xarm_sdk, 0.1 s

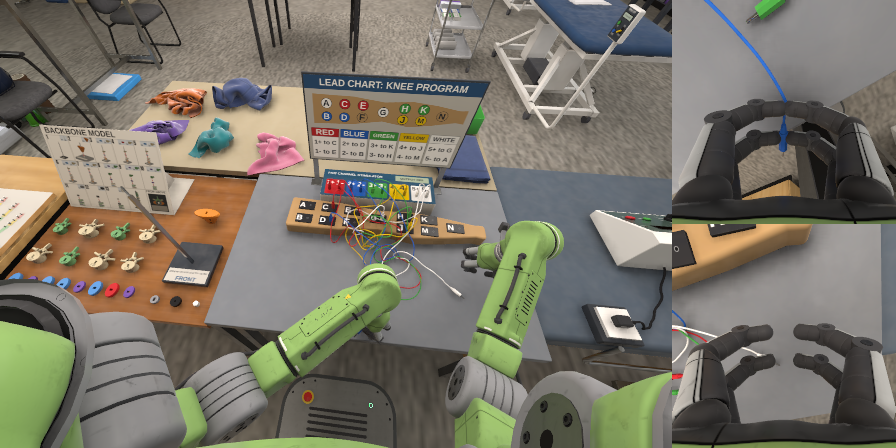R 489 -363 845, 26 -5 -97, -18 -98 0, 19, tips 18 -18 131, 18 17 131, -18 18 131, -18 -18 131. L 311 -52 790, 0 0 -100, -59 -81 0, 0, tips 19 6 130, 18 -4 129, -18 -10 128, -18 10 129. Base. Camera 104 7 1543, 57 6 -82, 11 -99 0
right.set_servo_cartesian([488.8, -362.9, 844.9, 179.9, -15.1, -10.3])
right.set_gripper_position(131)
right.move_thumb(18.4, -17.9, 131.0)
right.move_index(18.4, 17.5, 130.8)
right.move_middle(-18.4, 17.7, 130.5)
right.move_ring(-18.4, -17.8, 130.6)
left.set_servo_cartesian([311.0, -51.8, 790.3, -179.9, 0.1, -36.4])
left.set_gripper_position(0)
left.move_thumb(18.6, 5.7, 129.5)
left.move_index(18.4, -4.5, 129.5)
left.move_middle(-18.4, -10.1, 128.5)
left.move_ring(-18.4, 9.8, 128.6)
base.move(0.0, 0.0, 0.0)

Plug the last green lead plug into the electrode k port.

right.set_servo_cartesian([489.0, -363.1, 844.6, 180.0, -15.2, -10.3])
right.set_gripper_position(130)
right.move_thumb(18.3, -17.9, 131.0)
right.move_index(18.4, 17.4, 130.8)
right.move_middle(-18.4, 17.5, 130.4)
right.move_ring(-18.4, -17.6, 130.4)
left.set_servo_cartesian([303.3, -48.3, 789.8, -179.9, 0.2, -48.9])
left.move_thumb(18.9, -11.4, 116.2)
left.move_index(18.4, 21.7, 108.2)
left.move_middle(-18.4, 14.6, 110.2)
left.move_ring(-18.4, -14.9, 110.2)
base.move(-0.1, -0.2, 0.0)
